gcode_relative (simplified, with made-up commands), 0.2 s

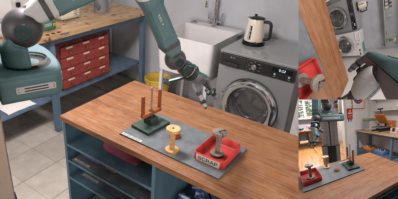R 696 -117 256, 26 -49 -83, 89 46 0, 52, tips 15 1 124, 15 92 126, 6 43 74. Camera -129 -1059 867, 45 77 -45, 87 -49 3

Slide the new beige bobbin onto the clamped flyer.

G91 G1 X-35.3 Y26.3 Z4.5 A0.0 B-0.4 C1.8 S51.8
